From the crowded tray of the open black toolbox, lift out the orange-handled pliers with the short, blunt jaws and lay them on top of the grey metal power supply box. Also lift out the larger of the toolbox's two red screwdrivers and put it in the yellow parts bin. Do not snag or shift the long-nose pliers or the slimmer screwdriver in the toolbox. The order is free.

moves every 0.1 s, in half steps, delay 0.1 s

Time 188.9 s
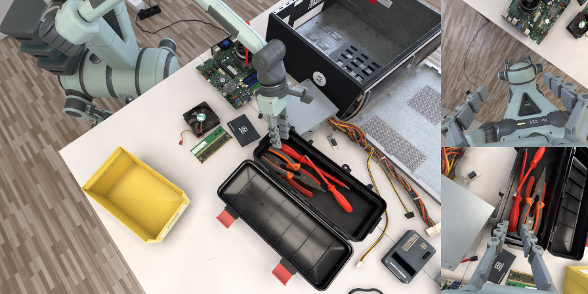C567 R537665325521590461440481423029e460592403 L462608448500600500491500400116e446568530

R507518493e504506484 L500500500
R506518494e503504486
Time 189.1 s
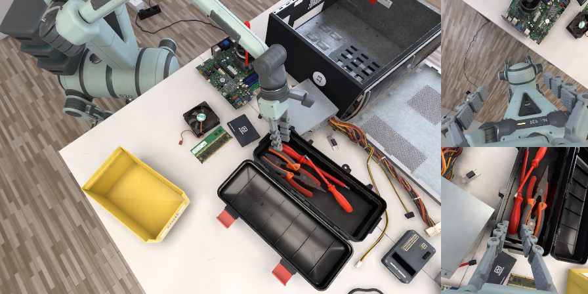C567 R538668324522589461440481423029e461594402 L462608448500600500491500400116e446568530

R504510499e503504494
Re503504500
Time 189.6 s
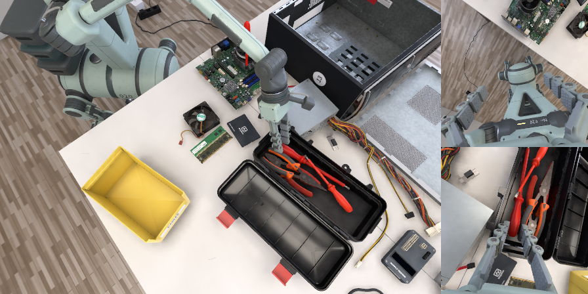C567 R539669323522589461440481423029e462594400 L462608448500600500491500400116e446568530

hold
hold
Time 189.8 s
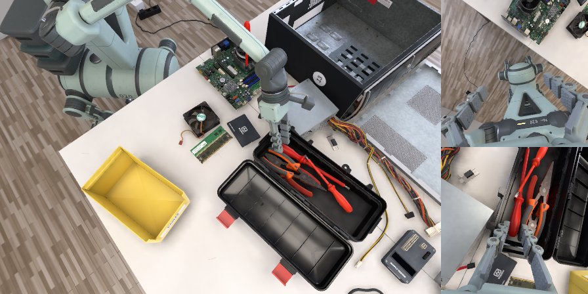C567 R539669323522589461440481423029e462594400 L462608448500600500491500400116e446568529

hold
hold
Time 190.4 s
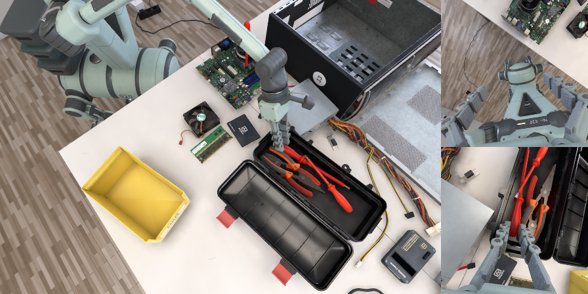C567 R539669324521590461440480423020e462594400 L462608448500600500491500400116e446568529

R501472499519500512500e506514456
R497460500524500512500e503514442
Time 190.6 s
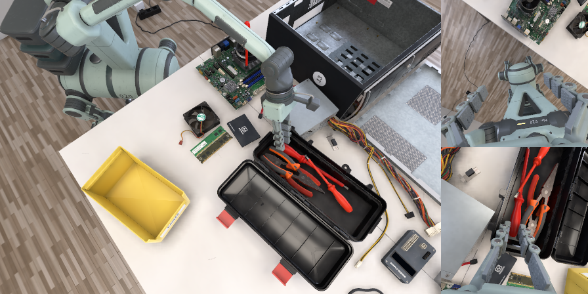C567 R539667324516593466441482422019e462596397 L462608448500600500491500400116e446568530

R492452503531502511500e497510431
R483452506534504508500e495506434
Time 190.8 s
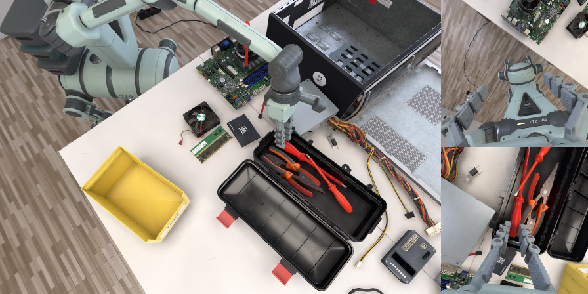C567 R539662324512596476441487420019e463597391 L462608448500600500491500400116e446568530

R476458510530504504500e492496456
R472470517524504501500
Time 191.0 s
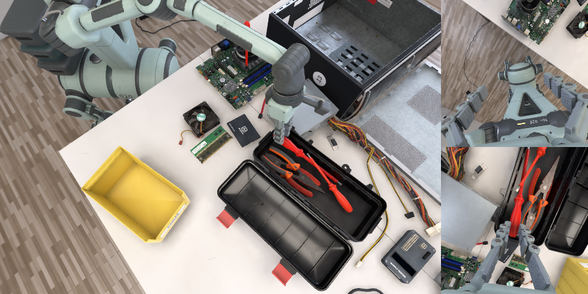C567 R537657325509599488440496420019e463598384 L462608448500600500491500400116e446568530

R471482519517504500500
R475496517511504497500
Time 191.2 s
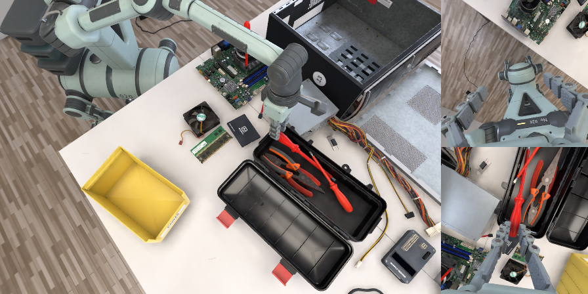C567 R533654327509600496439502421019e461596382 L462608448500600500491500400116e446568529

R485506513504502496500
R493510504499500496514
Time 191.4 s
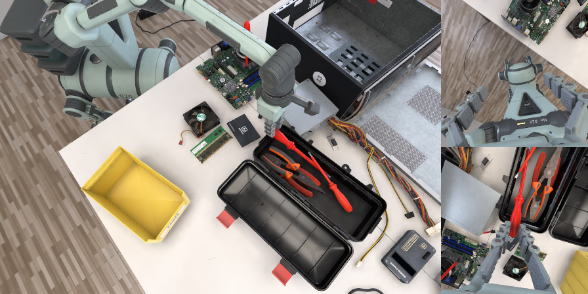C567 R531654328511599499438506422019e460593384 L462608448500600500491500400116e446568529

R497508500497500497500
hold
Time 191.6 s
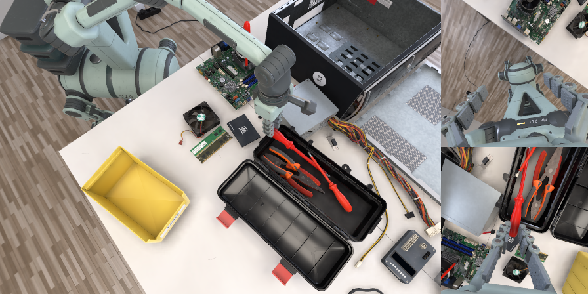C567 R530655329512599498438506422019e460591386 L462608448500600500491500400116e446568529

R500502500499500501500
hold
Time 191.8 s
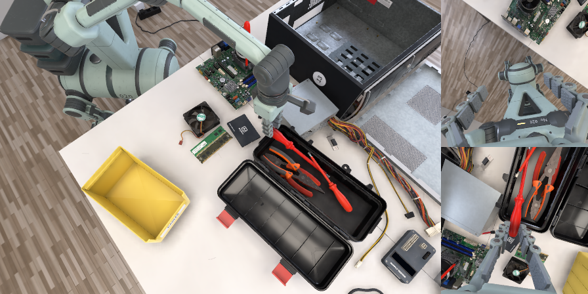C567 R530655329512599498438506422026e459591387 L462608448500600500491500400116e446568529

R500500500
R501502499
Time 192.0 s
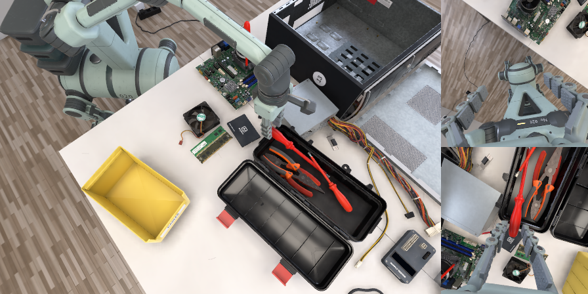C567 R530656329512599498438506422033e460591387 L462608448500600500491500400116e446568529

R510510493
R518518487
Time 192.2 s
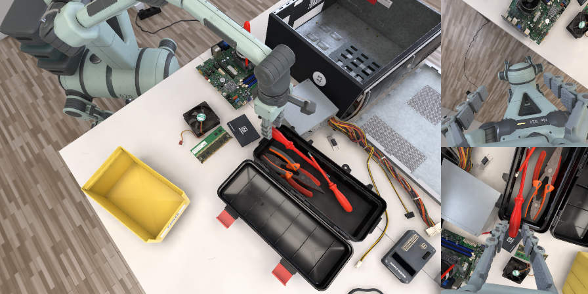C567 R531656329512599498438505422033e460591387 L462608448500600500491500400116e446568529

R517522486499500499500
R513520490
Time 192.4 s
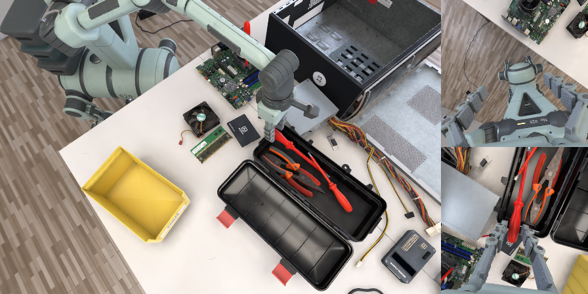C567 R533658327512599498438505422033e461594384 L462608448500600500491500400116e446568529

R508510494
hold
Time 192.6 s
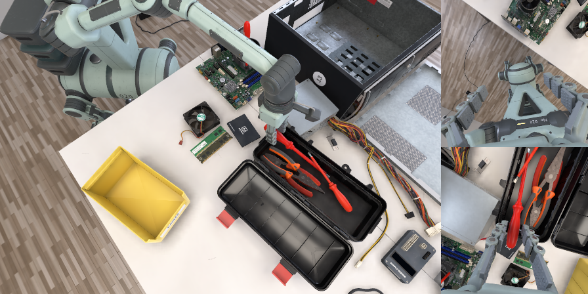C567 R534660326512599497438505422033e461596383 L462608448500600500491500400116e446568529

hold
R500498503500500500467
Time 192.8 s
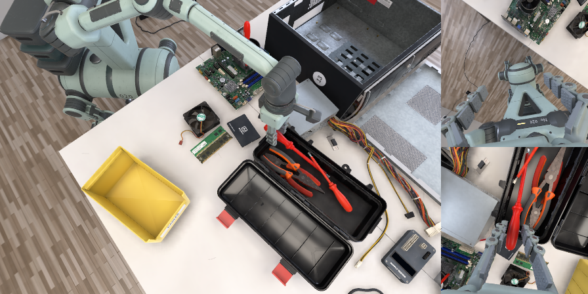C567 R534660326512599497438505422033e462596382 L462608448500600500491500400116e446568529

hold
R500500500
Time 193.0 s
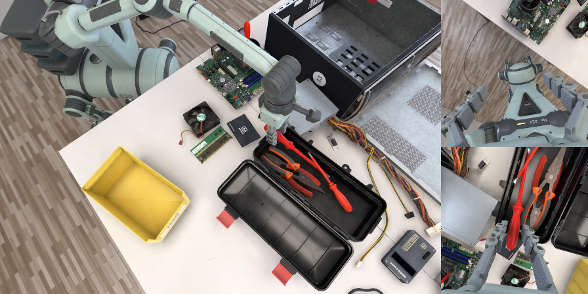C567 R534660326512599497438505422033e462596383 L462608448500600500491500400116e446568529

hold
hold
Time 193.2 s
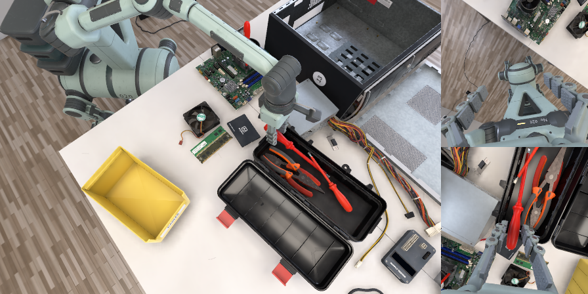C567 R534660326512599497438505422032e462596383 L462608448500600500491500400116e446568529

hold
hold
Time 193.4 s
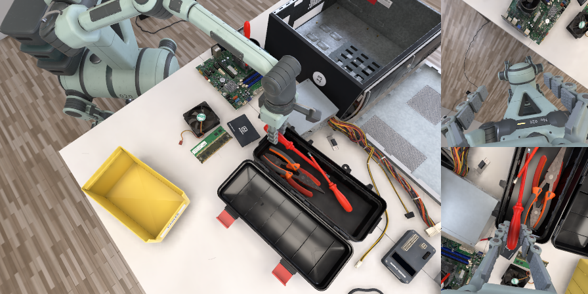C567 R534660326512599497438505422023e462596383 L462608448500600500491500400116e446568529

hold
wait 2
R492488506504502501500
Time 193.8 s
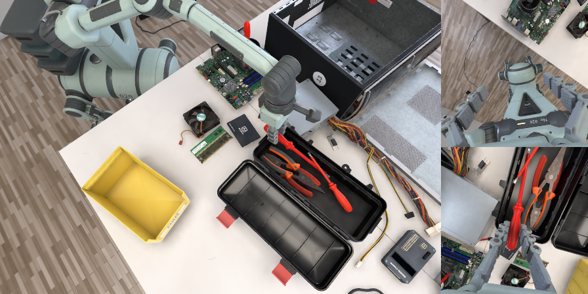C567 R534660326512599497438505422023e462596383 L462608448500600500491500400116e446568529

R482476513509502506500
R471472522509502506500
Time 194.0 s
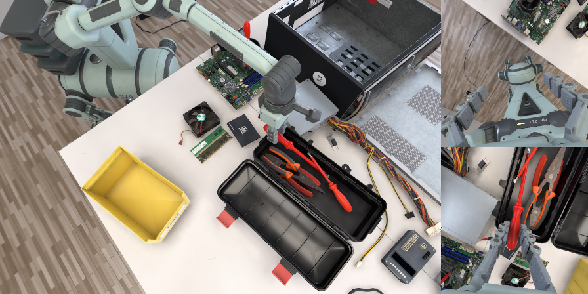C567 R533660326512599498438506422023e461596383 L462608448500600500491500400116e446568529

R462476527506502503500
R458476532504500501500
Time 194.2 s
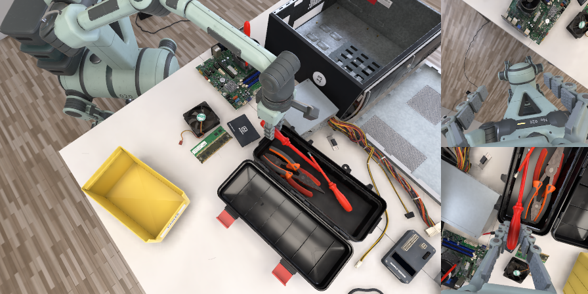C567 R530657329510600502437507423023e460593383 L462608448500600500491500400116e446568529

R457474533
R457468533497500497500
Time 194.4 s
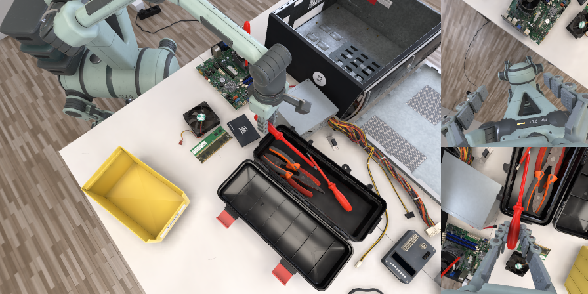C567 R526654332510599503437508423023e458589389 L462608448500600500491500400116e446568529

R458458532493500490500
R449452521488502486500e453442571
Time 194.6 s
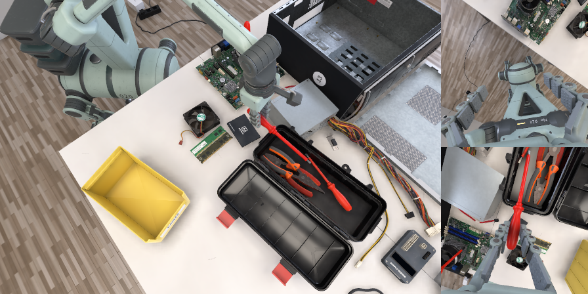C567 R521651335511599502437509423023e455584395 L462608448500600500491500400116e446568529

R436454505487504485500
R423472484488508486500
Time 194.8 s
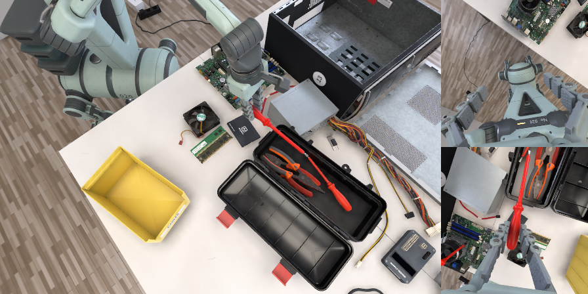C567 R516646338517599498437509423023e450577404 L462608448500600500491500400116e446568529

R413490469490510487500
R409500462491510489500
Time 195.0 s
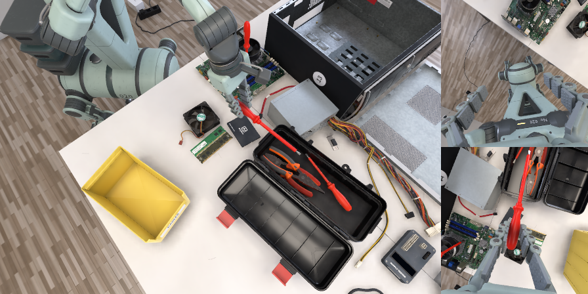C567 R507642337523597493435509424023e445572410 L462608448500600500491500400116e446568529

R406500459493510490500
R406502462493512493500e462468502
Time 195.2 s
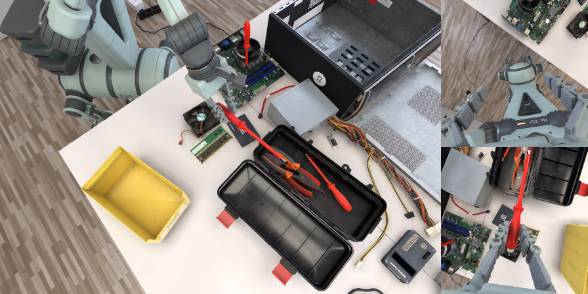C567 R497642332527596489433510426023e440568413 L462608448500600500491500400116e446568529

R406502462496512496500e465470496
R407502460497512497500e470476491
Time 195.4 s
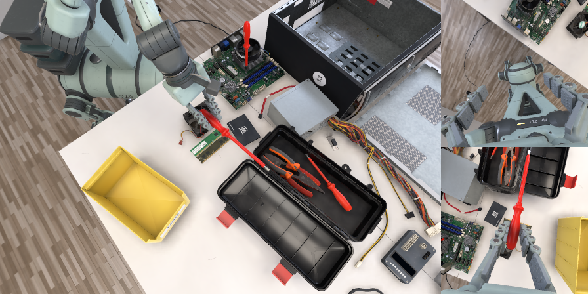C567 R487642328530594485430511429023e435564413 L462608448500600500491500400116e446568529

R407504460499512499500e473480485
R406506462500512500500e474480481
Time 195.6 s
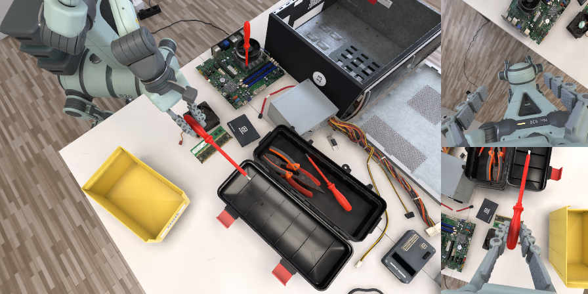C567 R477642324531593483427512432023e432561412 L462608448500600500491500400116e446568529

R406504462500514500500e476480476
R409504462500514500500e476480474
